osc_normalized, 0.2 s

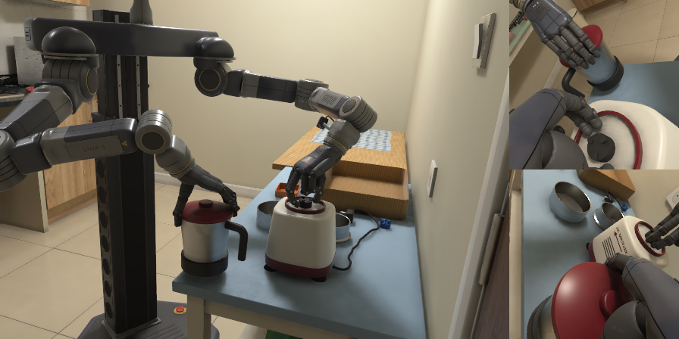R 422 -53 143, 0 0 -100, 9 100 0, 96, tips 14 -10 122, 21 120 114, 4 117 118, -12 116 116, -28 113 96. L 523 177 169, 0 0 -100, 26 97 0, 43, tips 16 -18 124, 24 -75 125, 6 -75 125, -10 -40 66, -22 -39 59. Base. Camera 1133 -526 516, -72 63 -29, 65 76 5

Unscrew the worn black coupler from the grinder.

[0.000, 0.000, 0.000, 0.000, 0.000, 0.000, -1.00, 0.000, 0.000, 0.000, 0.000, 0.000, 0.000, 0.000, 0.000, 0.000, 0.000, 0.000, 0.000, 0.000, 0.000, 0.000, -0.004, 0.000, 0.001, 0.001, -0.009, -0.508, 0.12, 0.000, 0.000, 0.000, 0.000, 0.000, 0.000, 0.000, 0.000, 0.000, 0.000, 0.000, 0.000, 0.000, 0.000, 0.000, 0.000, 0.000, 0.000]
